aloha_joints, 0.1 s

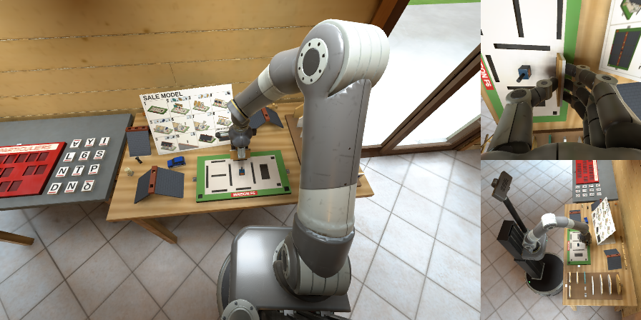R joints 0 32 23 114 -34 39 23, 545 172 82, 8 2 -100, 99 12 8, 4, tips 0 -15 175, 30 12 177, 0 12 178, -30 12 177. Torso joints 768. Base. Head 1 57. Camera 11 158 811, 55 1 -83, 2 -100 0
[-0.005, 0.565, 0.410, 1.990, -0.598, 0.673, 0.404, 0.02, 0.000, -0.015, 0.175, 0.030, 0.012, 0.177, 0.000, 0.012, 0.178, -0.030, 0.012, 0.177, 0.768, 0.000, 0.000, 0.000, 0.023, 0.988]

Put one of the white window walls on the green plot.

[-0.022, 0.566, 0.392, 2.009, -0.608, 0.630, 0.441, 0.00, 0.000, 0.010, 0.162, 0.030, -0.002, 0.172, 0.000, -0.003, 0.171, -0.030, -0.002, 0.172, 0.768, 0.000, 0.000, 0.000, 0.023, 0.988]
